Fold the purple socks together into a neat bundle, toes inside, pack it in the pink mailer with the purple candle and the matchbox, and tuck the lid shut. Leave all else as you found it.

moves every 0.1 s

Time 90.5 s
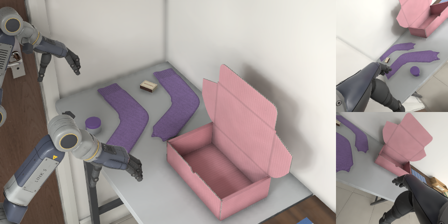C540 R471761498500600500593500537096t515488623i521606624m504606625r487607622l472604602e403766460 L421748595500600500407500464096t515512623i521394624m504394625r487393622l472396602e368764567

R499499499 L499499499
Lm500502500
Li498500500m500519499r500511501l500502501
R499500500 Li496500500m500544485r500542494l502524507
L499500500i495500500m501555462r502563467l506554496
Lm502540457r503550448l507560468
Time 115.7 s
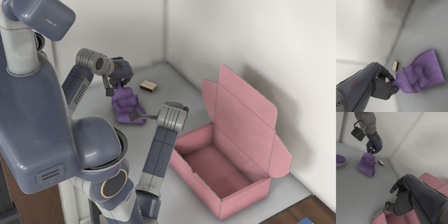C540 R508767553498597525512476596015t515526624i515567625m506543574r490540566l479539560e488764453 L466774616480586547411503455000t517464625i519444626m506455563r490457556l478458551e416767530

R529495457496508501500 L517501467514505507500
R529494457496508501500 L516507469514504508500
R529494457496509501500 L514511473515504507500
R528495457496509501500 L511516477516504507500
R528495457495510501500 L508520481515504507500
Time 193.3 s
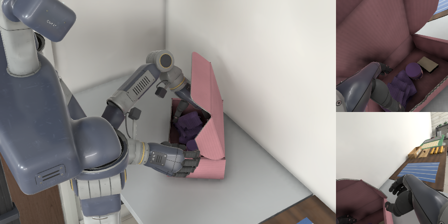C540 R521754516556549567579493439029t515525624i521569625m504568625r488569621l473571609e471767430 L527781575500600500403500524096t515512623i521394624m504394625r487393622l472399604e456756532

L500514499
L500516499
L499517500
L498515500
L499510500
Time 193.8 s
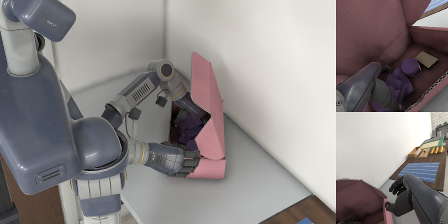C540 R521754516556549567579493439029t515525624i521569625m504568625r488569621l473571609e471767430 L528789575500600499403500524096t515513623i521394624m504394625r487393622l472399604e453758531

L499506499
hold
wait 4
L499499500
hold
hold
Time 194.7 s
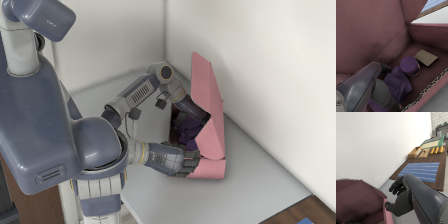C540 R521754516556549567579493439029t515525624i521569625m504568625r488569621l473571609e471767430 L527791575500600500403500524096t515513623i521394624m504394625r487393622l472398604e452758531

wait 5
L500500502501500500500
L500500505
L501499507
L502499508t500498501i500501501m500501500r500501500l500499499
L504500507
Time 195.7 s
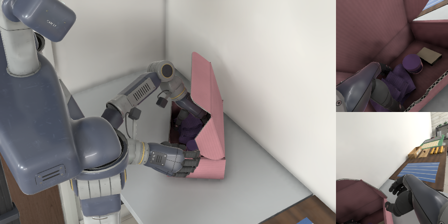C540 R521754516556549567579493439029t515525624i521569625m504568625r488569621l473571609e471767430 L528791578500600500403500524096t515512623i521394624m504394625r487393622l472398604e454757533

L505500505t500494502i500503501m500504500r500504500l500502501
L505499503t500496501i500505501m500505500r500505500
L505499502i500502500m500501500r500505500
L504499501t500496501i500501500m500501500r500505500l499501500
L503499500t500499500i500496499m500502500r500501500l499498499
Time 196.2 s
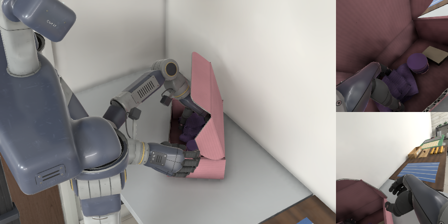C540 R521754516556549567579493439029t515525624i521569625m504568625r488569621l473571609e471767430 L531791580500600500403500524092t515507624i521404627m504398625r487400622l473403606e456755535

L503499499t500496501i500494498m500501500r500502500l499499500
L502500499t500491501i500498499m500502500
Lt500501500i500498499m500501500r500498500l500497498
L500499500t500499500i500496499r500501500l501500500
Lt500505499i501493498r500498500l500498499
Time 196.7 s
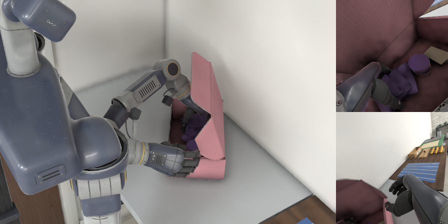C540 R521754516556549567579493439029t515525624i521569625m504568625r488569621l473571609e471767430 L532791580500600500403500524088t515504625i521403627m504400625r487401622l472401605e457755535

Li500496498r500501500l500498499
Lt500496501i500499500m500502500r500502500l500502501
Lt500489502i500502501m500504500r500503500
Lt500486502i500503501m500505500
Lr500501500
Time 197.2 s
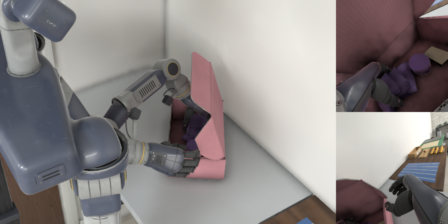C540 R521754516556549567579493439029t515525624i521569625m504568625r488569621l473571609e471767430 L532791580500600500403500524078t515496626i521403627m504404625r487403622l472403606e457755535

Lt500496500r500501500l500501500
Lt500501499i500499500r500502500
Lt500504499i500498499m500499500l500501500
Lt500506499
Lt500505499r500502500l499498499
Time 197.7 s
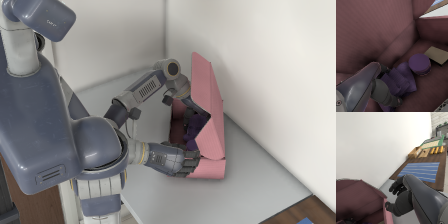C540 R521754516556549567579493439029t515525624i521569625m504568625r488569621l473571609e471767430 L532791580500600500403500524076t515496626i521405627m504405625r488405622l473408608e457755535

Lt500504499i500496499
Lt500503499i500495498r500501500
Ll499497499
Lt500502500
Lr500501500
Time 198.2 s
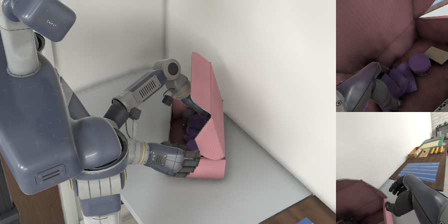C540 R521754516556549567579493439029t515525624i521569625m504568625r488569621l473571609e471767430 L532791580500600500403500524081t515501625i520405627m504404625r488407622l473407608e457755535

Ll500499500
Lt500501500
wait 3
L499499499i501495498
L498498498t500501500m500499500r500499500l500499500
L497495498t500504500i500494498m500496500r500494500l500496498
L496489497t500506499i500493498m500493500r500491500l500493496
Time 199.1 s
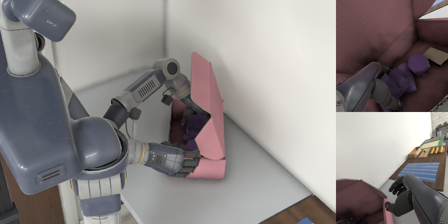C540 R521754516556549567579493439029t515525624i521569625m504568625r488569621l473571609e471767430 L532790580500600500403500524088t515506625i521404627m504402625r488404622l473405607e457755535

L495483496t500506499i500492498m500493500r500491500
L495478497m500496500r500494500
L494476498t500495500i500500499m500505500r500505500l499505502
L493477498t500486501i500510500m500512500r500511500
L492479499t500487500i500512500m500512500r500511500l499505502e506496499
